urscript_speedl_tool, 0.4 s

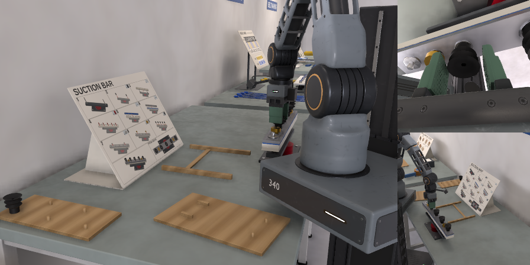R 245 264 1132, 0 100 0, 47 0 88, 48. Base. Camera 416, 0 27 96, 100 0 0

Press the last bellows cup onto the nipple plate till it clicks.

speedl(in_tool([0.008, -0.011, -0.047, 0.00, 0.00, 0.00]), a=5)
rq_move(120)
set_base([0.000, 0.000, 0.000])
